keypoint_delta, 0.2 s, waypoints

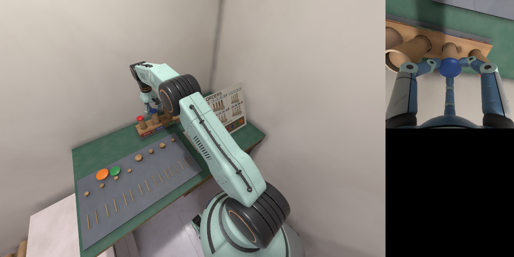R -247 548 594, -1 100 1, -97 0 -24, 39, tips 0 -27 145, 24 14 145, -24 14 145. Base. Camera 700, 0 77 63, 100 0 0

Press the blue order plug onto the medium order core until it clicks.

R500495500486500497514500503t500527487i468480479m532481480 B500500500
